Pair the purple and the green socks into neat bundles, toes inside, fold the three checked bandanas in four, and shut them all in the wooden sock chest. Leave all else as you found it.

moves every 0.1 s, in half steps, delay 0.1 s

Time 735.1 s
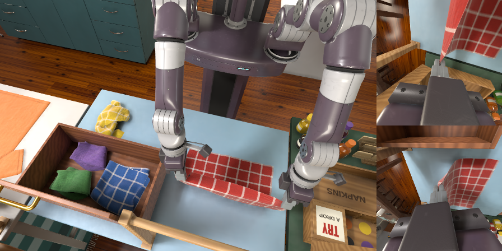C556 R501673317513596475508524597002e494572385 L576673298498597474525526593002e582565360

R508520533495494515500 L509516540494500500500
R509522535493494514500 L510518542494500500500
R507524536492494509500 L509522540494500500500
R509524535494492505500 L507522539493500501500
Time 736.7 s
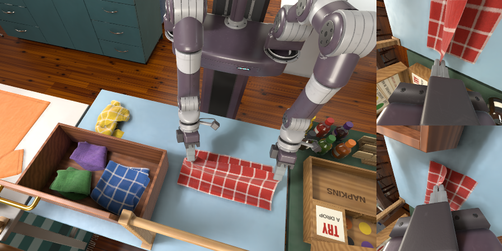C556 R508697345507589454478546586002e502579390 L584696328497589454524546586002e586576358

R506532529492486499500 L505532530491502505500
R505532527493486498500 L505532527491500508500
R505532524495486497500 L505534527492502509500
R504530523496486495500 L505532524492502509500
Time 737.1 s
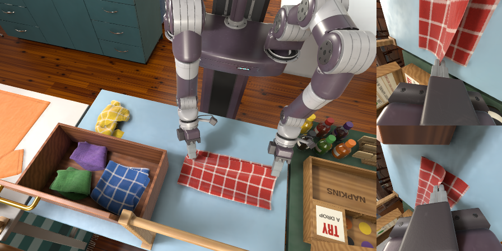C556 R510704350512586450470551581002e501586389 L585703334493585449523552583002e590586355

R503522516496488495500 L503524519494502508500
R502512511497492497500 L502514511497502505500
R501506507499496498500 L501506507
hold
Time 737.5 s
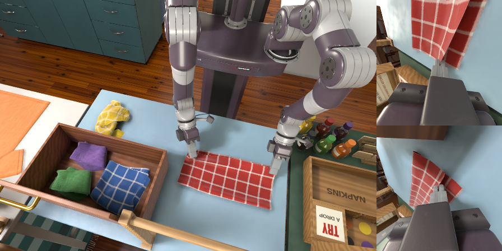C556 R511708353518584450465553577002e499590388 L586708337488583446521555581002e595592355

R498498501
hold
hold
R498502501 L500502503
R499508498 L501506507
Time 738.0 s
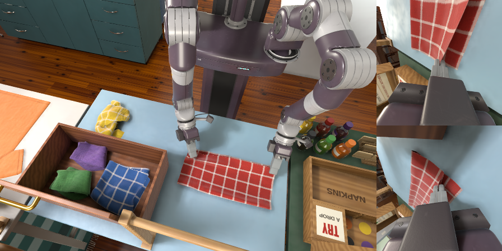C556 R510708353519584450465554577002e499590388 L586708337488583446521555581002e594592354

R499512496 L502512511
R499514496 L502516511
R499514498 L502516511
R499510498 L501512510
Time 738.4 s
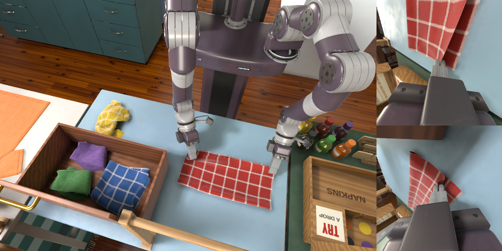C556 R510711352519584450465553577002e499593387 L586711339488583446521555581002e595596354

R498506501
L500500503
hold
hold
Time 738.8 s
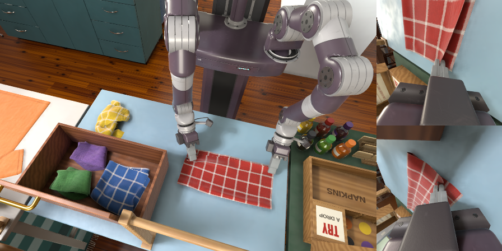C556 R510712352519584450465554577002e499594386 L586713340488583446521555581002e596597354

R500498503500500500514 L500496503500500500514
R500496503
R500494506 L501494504
R496490511 L502490509
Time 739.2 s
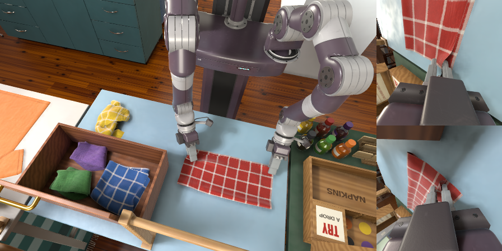C556 R510712352519584450465553577016e499594386 L587712340488583446521555581016e596597354

R493486519 L503484516
R491484526 L503480521
R489482530 L504480523
R489480530 L504478520
